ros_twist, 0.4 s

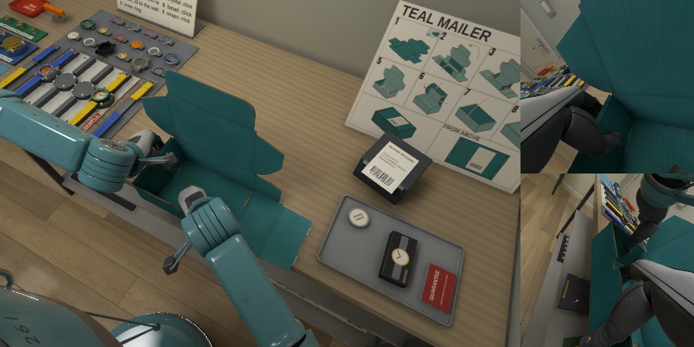R 398 -44 15, 10 -7 -99, 53 85 0, 96, tips 16 -7 123, 21 106 124, 4 107 125. L 464 96 41, 21 -19 -96, -68 -73 0, 21, tips 19 -35 121, 19 -77 125, 4 -65 122. Base. Camera 208 -257 652, 47 21 -86, 47 -88 4

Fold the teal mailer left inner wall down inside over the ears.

right_twist: {linear: {x: 0.000, y: 0.000, z: 0.000}, angular: {x: 0.00, y: 0.00, z: 0.00}}
right_gripper: {position: 0.096}
right_thumb: {thumb_x: 0.000, thumb_y: 0.000, thumb_z: 0.000}
right_index: {index_x: 0.000, index_y: 0.000, index_z: 0.000}
right_middle: {middle_x: 0.000, middle_y: 0.000, middle_z: 0.000}
left_twist: {linear: {x: 0.003, y: 0.005, z: -0.008}, angular: {x: 0.13, y: -0.10, z: 0.14}}
left_gripper: {position: 0.005}
left_thumb: {thumb_x: 0.000, thumb_y: -0.021, thumb_z: -0.011}
left_index: {index_x: 0.001, index_y: 0.022, index_z: -0.008}
left_middle: {middle_x: 0.002, middle_y: 0.010, middle_z: -0.002}
cmd_vel: {linear: {x: 0.000, y: 0.000}, angular: {z: 0.000}}
